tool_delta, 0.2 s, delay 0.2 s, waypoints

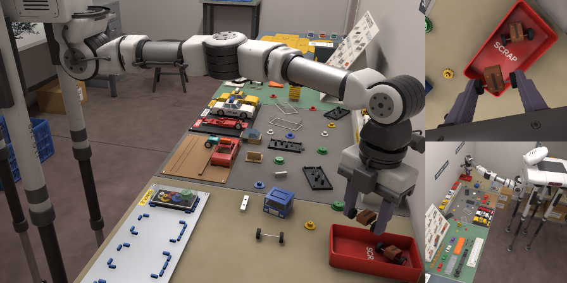R 270 431 524, 0 100 1, 61 1 -79, 51. Base. Camera 1322, 0 47 88, 100 -1 0

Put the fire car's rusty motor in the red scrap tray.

R501501529500500500490 B500500500
